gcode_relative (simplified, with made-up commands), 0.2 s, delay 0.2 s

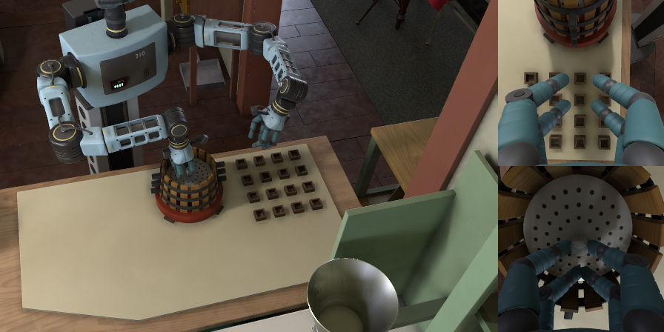R 469 -16 1013, 4 7 -100, 98 -17 3, 13, tips 19 -16 129, 19 13 130, -19 5 130, -19 -4 130. L 532 225 1075, -13 -40 -91, -94 35 -2, 26, tips 18 21 131, 19 -21 131, -19 -21 131, -19 21 131. Base. Camera 1499 -645 2455, -49 43 -76, 59 80 7

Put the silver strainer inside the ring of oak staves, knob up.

T1 G91 G1 X0.5 Y0.1 Z-18.5 A0.0 B0.0 C0.0 S0.0
T2 G91 G1 X0.0 Y0.0 Z0.0 A0.0 B0.0 C0.0 S26.2
